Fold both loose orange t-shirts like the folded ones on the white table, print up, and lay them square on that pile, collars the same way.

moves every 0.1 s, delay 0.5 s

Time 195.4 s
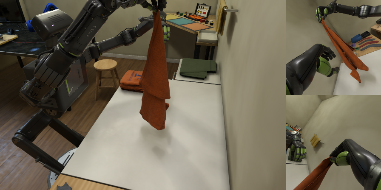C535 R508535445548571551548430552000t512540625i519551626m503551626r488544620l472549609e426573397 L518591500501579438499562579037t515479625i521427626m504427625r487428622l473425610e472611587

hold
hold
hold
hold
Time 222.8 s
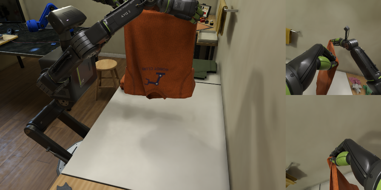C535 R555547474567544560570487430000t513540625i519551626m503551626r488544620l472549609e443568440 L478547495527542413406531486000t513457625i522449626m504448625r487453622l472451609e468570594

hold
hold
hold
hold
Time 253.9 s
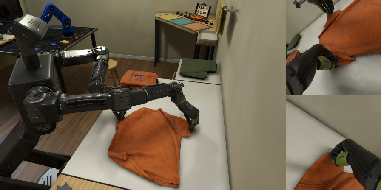C535 R559683456502600499590498457000t516546621i521559626m504553624r488551622l472553610e473620423 L464684470500600500401500488000t515458625i524449626m504451626r487453622l472451610e434622542

hold
hold
hold
hold
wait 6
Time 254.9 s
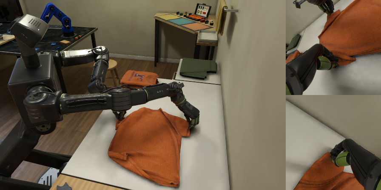C535 R559683456502600499590498457000t516547621i522558626m505552624r488550622l472552610e473620423 L464684470500600500401500488000t515458625i524449626m504451626r487453622l472451610e434622542

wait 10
R500498501499499499500
R503497501499498497500
R505497502498497496500
R507496502498497495500
R510496502498496494500
R512495501497495492500
R510496502497495493500
R508496503498496494500
R506496502498497495500
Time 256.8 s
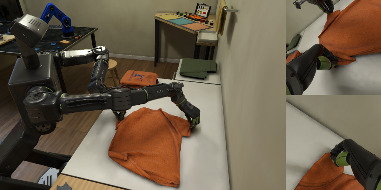C535 R561682456505600498591495459000t516547621i522558626m505552624r488550622l472552610e473621423 L464684470500600500401500488000t515458625i524449626m504451626r487453622l472451610e434622542

R504497501499498496500
hold
hold
hold
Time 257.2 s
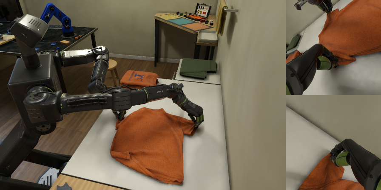C535 R566681457514599494593485466000t516547621i522559626m505552624r488550622l472552610e473622425 L464684470500600500401500488000t515458625i524449626m504451626r487453622l472451610e434622542

hold
hold
hold
hold
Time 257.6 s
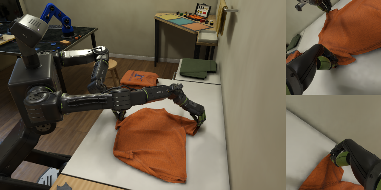C535 R569681457520598493593479469000t516547621i522559626m505552624r488550622l472552610e473623426 L464684470500600500401500488000t515458625i524449626m504451626r487453622l472451610e434622542

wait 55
R499498500 L498498502499501500500
L496496504
R500498501499499499500 L494494506500501501500
R500497501 L492493507500501502500
R500497501499499498500 L491493509500501502500
R501497501500499498500 L489493510500501502500
R501497501500498498500 L489494510500501502500
R501498501499498498500 L489495511500502502500e494495513
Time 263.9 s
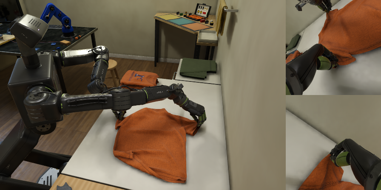C535 R569680457520598493593479469000t516547621i522559626m505552624r488550622l472552610e473623426 L464683471500600500401500489000t515458625i524449626m504451626r487453622l472451610e434622544

R501498500499499498500 L489497511500502502500e494493513
R501498501500499498500 L489498511500502503500e494497512
R501498501500499498500 L489499511500502503500e493500514
R501500501499499498500 L489500511499502503500e492500515
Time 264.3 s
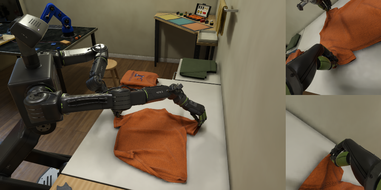C535 R570680457522597493593477470000t516547621i522559626m505552624r488550622l472552610e473623426 L460681474497600500400497491000t515458625i524449626m504451626r487453622l472451610e432620548

R500499500499499498500 L489500510500502502500
R501495500500499498500 L491498508500502501500
R500499500 L492500506500502502500
R500499500500500499500 L494500505
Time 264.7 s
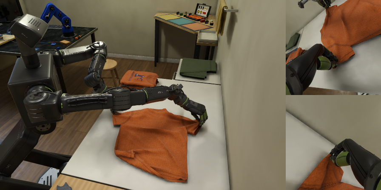C535 R571679457525596493593474473000t516547621i522559626m505552624r488550622l472552610e473623427 L456679479493600500400493494000t515458625i524449626m504451626r487453622l472451610e429618554

hold
hold
hold
hold
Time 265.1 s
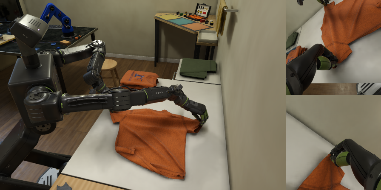C535 R572680457527596492592472474000t516547621i522559626m505552624r488550622l472552610e473624427 L452680483491600500400491496000t515458625i524449626m504450626r487453622l472451610e427618558

R498498500
hold
hold
hold
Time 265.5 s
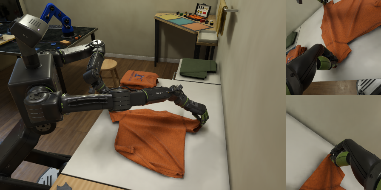C535 R573680458528596492592471474000t516547621i522559626m505552624r488550622l472552610e473624427 L451680484489599500401489497000t515458625i524449626m504450626r487453622l472451610e426618560

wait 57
Re500507500
R498499500 L499500501
R499501500 L499501502
R499503502 L499503503500500501500
R499504504 L499505505
R500505505 L500506506500500501500
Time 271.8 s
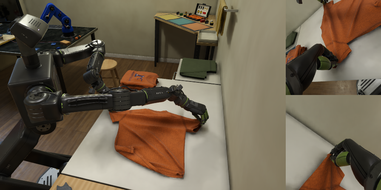C535 R573680458528596492592471474000t516547621i522559626m505552624r488550622l472552610e473625426 L451680484489599500401489497000t515458625i524449626m504450626r487453622l472451610e426618559

R501506506 L500507507500501501500
R501507506 L500507507500501501500
R500506505 L499507507500500501500
R498504503e490514525 L499506506
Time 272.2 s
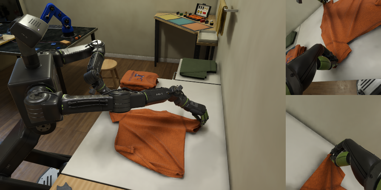C535 R573681458528596492592471474000t516547621i522559626m505552624r488550622l472552610e472626427 L451681485489599500401489497000t515458625i524449626m504450626r487453622l472451610e426619560

R498502502e490509519 L499504504500500501500
R497501500e494505511 L499502502
hold
R498498499499500499500
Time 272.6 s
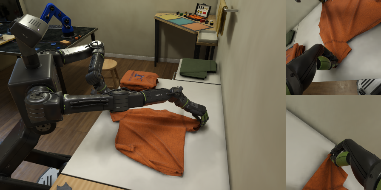C535 R574684461528596492592471474000t516547621i522559626m505552624r488550622l472552610e470631435 L451684487487599500401487498000t515458625i524449626m504450626r487453622l472451610e424621562

hold
hold
hold
hold
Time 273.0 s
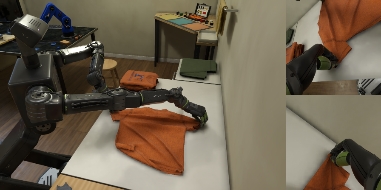C535 R574686462528596492592471474000t516547621i522559626m505552624r488550622l472552610e467635443 L451686489486599500401486498000t515458625i525449626m504450626r487453622l472451610e423622564

hold
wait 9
Rt502514494i498485494m500497499r500501500l500501500 Lt502475489i495515494m501507496r500499500l500499500
Rt500503499i499492497m500502500r500506500l500505500 Lt501485494i496509496m500503497r500496500l500496500
R498497500t499490502i499500498m500507501r500508500l500509500e501498494 Lt500504498i497494499m500491499r500488500l499489500
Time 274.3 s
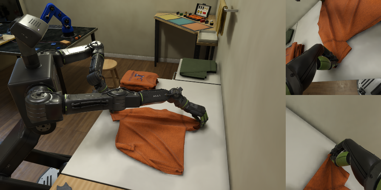C535 R574686462529595492592470474000t516547621i522558626m505552624r488550622l472552610e467635443 L451686489486599500401486498000t515458625i525449626m504450626r487453622l472451610e423622564

R499497499500500498500t499486503i499503499m500509501r500510500l500511500e506499489 L497500500t500503499i498497499m500495499r500492500l499493500
R500497498t500482502i499507499m500510501r500509500l500507500e501499494 L496499500t501514500i498487499m500486500r500486500l500487500
R500498499499500498500t500487502i500507501r500507500l500507500 L495499500t501510500i499492499m500494500r500495500l500494500
R500497501499500496500t500488500i500506500m500506500r500507500l500507500 L495499500t500512500i500487499m500490500r500491500l501491500
R499497501499500496500t501490500i500505500m500505500r500507500l500508500e501499493 L494499500t500505500i500495500m500496500l501494500
R499497500499499496500t501489500i500505500m500505500e506497487 L495498500t500506500i500495500m500493500r500492500l501492500
R500499498499500496500t500496500i500505500m500505500r500505500l500505500 L493499500t500505500i500497501m500494500r500493500l500493500
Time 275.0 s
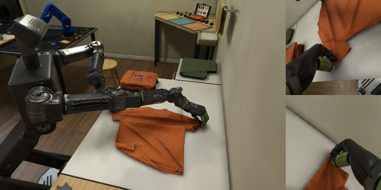C535 R575685462530595491592469474005t515539623i521558625m504558625r488558622l472560610e468634441 L451686489486599500401486498000t515460624i521444625m504445625r487444622l471443609e423622564

R500495499499500496500t500499500 L492496501
R499493499499500497500t500499500i500503500m500504500r500504500l500504500 L491495502t500505500i500496500m500496500r500496500l500496500
R499487498500500498500 L493489502
R497481500i500503500m500502500r500503500l500502500 L495481502t500503500i500497500m500497500r500497500l500497500
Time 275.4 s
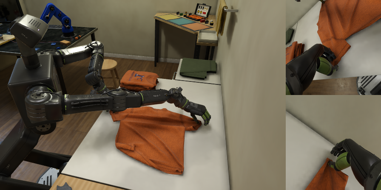C535 R576684462534594490590465475028t515523624i521567625m504567625r488567622l472569610e468635440 L449686489486599500401486498024t515473624i521432625m504434625r487435622l472433610e423622564

R495476499501500502500i500502500r500501500 L497474502
R493474499502500506500 L498471502
R492474499502500508500 L500473502
R491477499502500508500 L502478503
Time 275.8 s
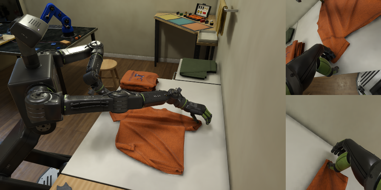C535 R576683461539591489588460475038t515519624i521572625m504573625r487573622l472575610e470633435 L446685490486599500401486498036t515478624i521428625m504428625r487427622l472425610e422621565

R493486499501500505500 L502487503
L500495501e498493502
Le500497499
hold
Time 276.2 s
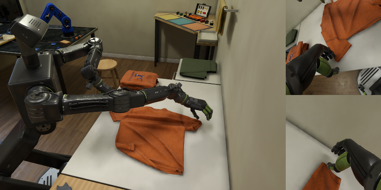C535 R575673461534593491590464475040t515519624i521574625m504574625r487575622l472576610e472625429 L445674491486599500401486498040t515480624i521426625m504425625r487425622l472423610e421614567

hold
hold
hold
R493496500500498501500 L501497504500499499500
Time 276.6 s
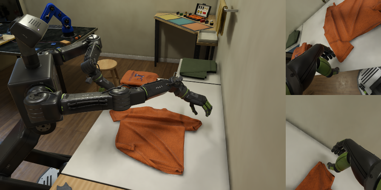C535 R573669461529595492592470474040t515519624i521574625m504574625r487575622l472576610e473623427 L446670491486599500401486498040t515480624i521426625m504425625r487425622l472423610e420612567

R487493500500495502500 L505495509500498499500
R480488499501492503500e504483468 L508492514500497499500
R473486500501490504500 L511490519500497498500
R467483501500488505500 L514488523500496498500
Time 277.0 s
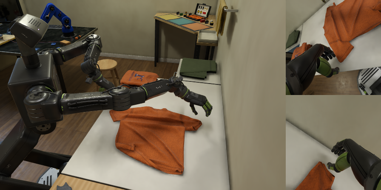C535 R573669461529595492592470474040t515519624i521574625m504574625r487575622l472576610e473623427 L446670491486599500401486498040t515480624i521426625m504425625r487425622l472423610e420612567

R463483502500486506500 L517487526500495498500
R461483503501485507500 L518486527501495497500
R461486505501485507500 L519487526501495497500t500501500i500499500
R461490507500485506500 L519489526500495497500
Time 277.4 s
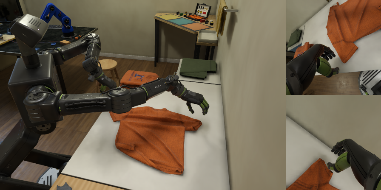C535 R565665462526596495595474484040t515519624i521574625m504574625r487575622l472576610e474616414 L450667497488599499401488494040t515480624i521426625m504425625r487425622l472423610e416611572

R461493508500486505500e494492480 L519491526500494497500e488496509
R461496509500489505500 L519491526501494497500
R460497510499492504500 L520492525501495498500m500499500l500499500
R460497511499493503500 L521493526500496498500
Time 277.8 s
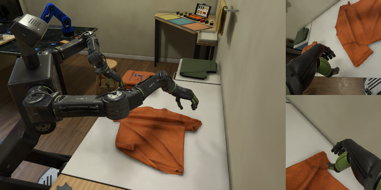C535 R551659463519598500598481502040t515519624i521574625m504574625r487575622l472576610e472612401 L457662507491600499401491488040t515480624i521426625m504425625r487425622l472423610e411610576

R461497511499493503500 L520495525500497497500
R460498512499493503500e498494497 L521496524501498496500
R459498513499493503500e498493498 L522496524501499496500
R459498513499493503500e499495500 L522496524501500497500
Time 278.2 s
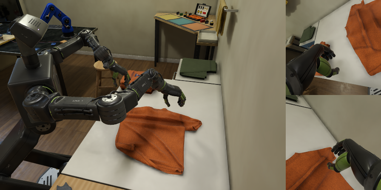C535 R534657466513599502597487520040t515519624i521574625m504574625r487575622l472576610e470609392 L466659518495600499402494479041t515481624i521425625m504425625r487425622l472423610e406608580

R460498514499493503500e500495503 L522496524501500497500
R460498515499493503500 L523496524501500497500
R459499516499493503500 L524497523501500496500
R459498517500493503500 L525498522501500496500
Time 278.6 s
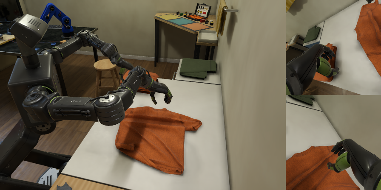C535 R517656472509600502595490530040t515519624i521574625m504574625r487575622l472576610e469607389 L475657529498600499403498476041t515481624i521425625m504424625r487425622l472422610e403609582

R460498517500493503500 L525498522501500497500e505502497
R463499516499494503500 L523497520501500497500e504498497
R467499515499495502500 L519498517501500497500
R475498512499496502500 L514498512500500497500
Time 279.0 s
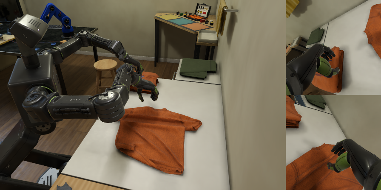C535 R500656478505600501592495540040t515519624i521574625m504574625r487575622l472576610e468605390 L486656539502600501403502476041t515481624i521425625m504424625r487425622l472422610e402611583

R482498508500497501500 L510499508
R491499503500498501500 L505498504
hold
hold
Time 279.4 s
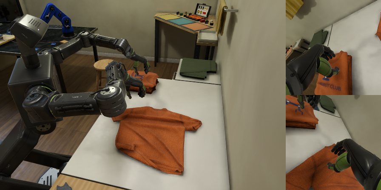C535 R482656486502600500587499549040t515519624i521574625m504574625r487575622l472576610e470603397 L498655549507600502403507476041t515481624i521425625m504424625r487425622l472422610e404611582

L499499499
hold
hold
hold
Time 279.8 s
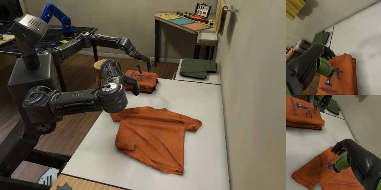C535 R477656488500600500586500552040t515519624i521574625m504574625r487575622l472576610e470602399 L501655552508600502403508476041t515481624i521425625m504424625r487425622l472422610e405612581

R500499499
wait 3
B500500498
B501499490
B502498479
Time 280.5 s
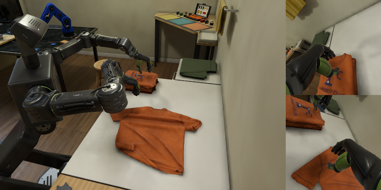C535 R478656488500600500586500552040t515519624i521574625m504574625r487575622l472576610e470602399 L501655552508600502403508476041t515481624i521425625m504424625r487425622l472422610e405612581

B503497467
R500500498 B503496457
B504496448
B505495440
B505494433
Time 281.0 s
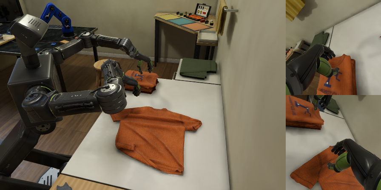C535 R478656486500600499587500550040t515519624i521574625m504574625r487575622l472576610e470602398 L502655549508600501403508478041t515481624i521425625m504424625r487425622l472422610e406612581

B505493427
B506493422
B506493420
B506493420
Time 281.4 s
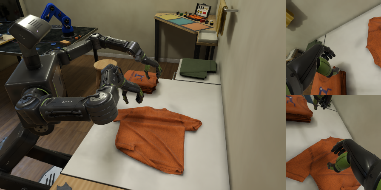C535 R483656469500600500593500538040t515519624i521574625m504574625r487575622l472576610e463603385 L515655529508600500401508491041t515481624i521425625m504424625r487425622l472422610e422612574

B506493421
B506494423
B505494427
B505494433
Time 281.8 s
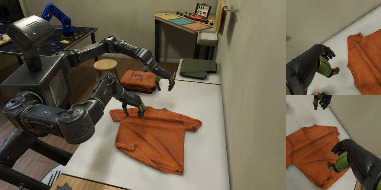C535 R484656441500600500599500516040t515519624i521574625m504574625r487575622l472576610e447603364 L529655492508600498401508513041t515481624i521425625m504424625r487425622l472422610e448612558

B505495440
B504496449
B503496458
B503497468
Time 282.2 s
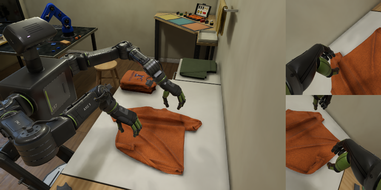C535 R480656413500600500600500493040t515519624i521574625m504574625r487575622l472576610e425603346 L535655452508600497407508536041t515481624i521425625m504424625r487425622l472422610e471612534

B502498479
B501499490
hold
hold
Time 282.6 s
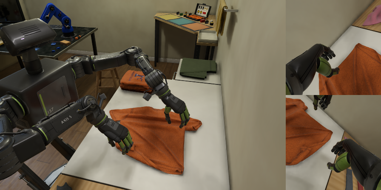C535 R472656393500600500597500476040t515519624i521574625m504574625r487575622l472576610e406603336 L533655422507600496415508551041t515481624i521425625m504424625r487425622l472422610e485612513

hold
hold
hold
R501500506500499500500 L499501496500499500500
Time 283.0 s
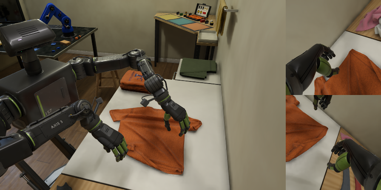C535 R469656386500600500596500471040t515519624i521574625m504574625r487575622l472576610e398603333 L531655412507600495417508556041t515481624i521425625m504424625r487425622l472422610e490612504

R504500513 L500504491500498500500
R508502521500498499500 L501507486501497501500
R511504526500497498500t500501500 L503510483501497501500t500499500i500501500
R512507530500496499500 L503513479501496501500t500500501i501500500m500501500
R512509532500495499500e524503520 L503515478501495501500
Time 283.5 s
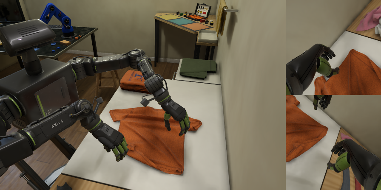C535 R469656387500600500596500471040t515519624i521574625m504574625r487575622l472576610e398603333 L532655413507600495417508556041t515481624i521425625m504424625r487425622l472422610e490612504

R511511531500495498500 L502517479501494502500t500501500
R510514528500495498500 L502518481501494501500l500501500
R509516524500496498500t500505500i500498500m500499500 L501519483501495501500i499500500
R508517522500496498500t499500500i500501500m500501500 L501520485501495501500
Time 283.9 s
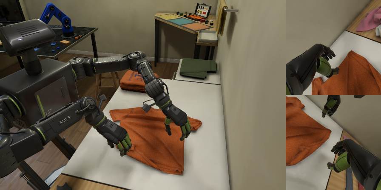C535 R472658395501600500597499474040t515519624i521574625m504574625r487575622l472576610e405603337 L532658407505600496415507553041t515481624i521425625m504424625r487425622l472422610e490613497

R506518519500495499500t500499500i500499500m499500500 L501520487500495501500t500499500
R504519516500495499500t500498500r500499500 L501521489500495501500e496508480
R502521512500496498500m500499500 L501521492501495501500i500501500
R501521509500496498500e506513506 L500521494501496501500
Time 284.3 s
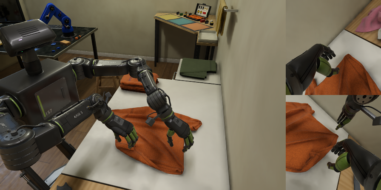C535 R479664409502600499598498482039t515520624i521574625m504574625r487575622l472576610e417607347 L534667397503600498411503545041t515481624i522425625m504425625r487425622l472423610e489618482

R501522506e504513503 L499521496
R500521505e504512504 L500518497
R499518503 L499515499
R499512501 L499510500
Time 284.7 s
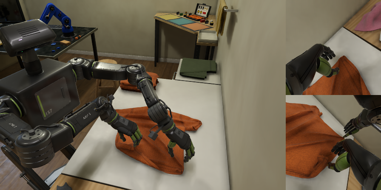C535 R482672417504600499599496489038t515520624i521573625m503574625r487574622l472576610e421613352 L535677392501600499408501538041t515481624i521425625m504425625r487425622l472423610e488622474

R499505500 L499504500
R499501500
L499500500
hold
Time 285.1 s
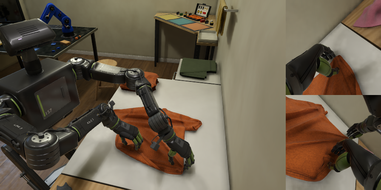C535 R482682419505600499600495491038t515520624i521573625m504573625r487574622l472576610e423618354 L535686390500600500407499536040t515481624i521426625m504425625r487425622l472423610e487626471

Lt501500500
hold
hold
Rr500496500l500496500 Lr500504500l500504500
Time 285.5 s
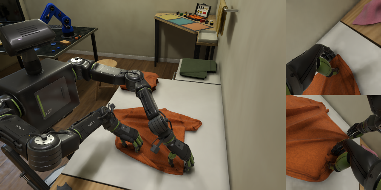C535 R482684419505600499599495491038t515520624i521573625m504573625r487574622l472576610e423619354 L535687390500600500407500536040t515481624i521426625m504425625r487425622l472423610e487627471

R498499500t500505500i500498500m500499500r500495500l500494500 L498500501t501491499i500504500m500502500r500506500l500506500
R497499500t500504500i500496500m500496500l500497500 L497500501t502483497i500509498m500504499
R497499500t500504500m500496500l501498500 L497500501t502477494i500512497m500506498
R497499500t500503500i500499500m500499500r500498500l501497500 L497500501t502481495i500511498m500507499r500503500l500503500
R497499500t501512497i500495499m500498499r500497500l500496500 Li500507499r500504500l500504500
R497499500t502520495i500490498m500495499r500497500 L497498501t500493499i500505500m500505500r500505500l500505500
R497499500t502520494i500489498m500494499r500497500l500498500 L497498501t500494499i500505499m500505500r500505500l500505500
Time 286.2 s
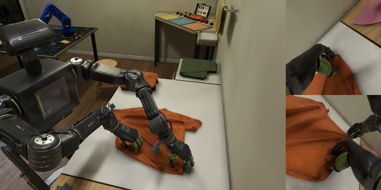C535 R482684419505600500599495491035t515523624i521572625m504573625r488570622l472572610e423619354 L535687390500600500407500536036t515478624i521428625m504426625r487429622l472428610e487627471

R497499500i500492498m500495499r500497500l500497500 L497498501i500506499m500505500r500505500l500504500
R496499500t500507498i500494499m500495499r500496500l500496500 L497499501t500494498i500507498m500505499r500504500l501504500
Rt500505499i500495499r500496500l500496500 L497499501t500493497i500508498m500504499r500504500l501504500
R497499501i500494499m500496500l500497500 L497499501t500492497m500504499
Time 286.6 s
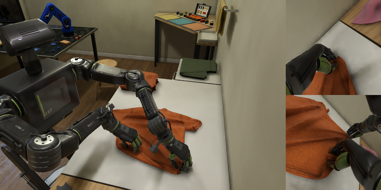C535 R481684419505600500599495491022t516531623i521567625m504569624r488567622l472569610e423619353 L534688391500600500407500536006t517458619i521440623m504434624r487433622l472432610e487627472

R497499501t500507498i499493498m500496500r500497500l500497500 L497499501i499508498r500503499l500502499
Ri499492498r500497500l500497500 Lt500491497i499509498l500502500
Rt500508497m500496499r500497500l500497500 L498499500m500503499r500502500
Rt500509496i500490497r500497500l500497500 L498499500t501490497i500510497r500502500l500502500
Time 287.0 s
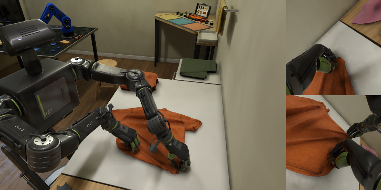C535 R480684419505600499599495491001t517545619i521559624m504562623r488562622l472564610e423619353 L533688391500600500407500536001t517456620i521441624m504440623r487440622l473438610e487627473

Rm500496499 L498499500t501489496m501504499l500502500
R498495500t501510496 L498497500i500511496r500502500
R498491499r500499500 L499495499t500489495m500505499l500502500
R497488499i499490497r500499500l500499500 L499492498i499512496r500502500
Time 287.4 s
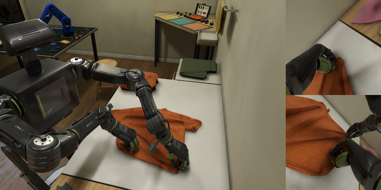C535 R480684419505600499599495491000t517545620i520559624m504559624r488558622l472560610e423619353 L533688391500600500407500536000t517456621i520441625m504441623r487443621l473440610e487626473

R496487499t500511496i499489497m500496499 L498491497t500488495
R497491500r500499500 L498493498l500501500
R498496500i500488496r500499500l501499500 Li499512496m501505499r500501500
Rt501512495m501495498r500498500l501498500 L499499500t501487495
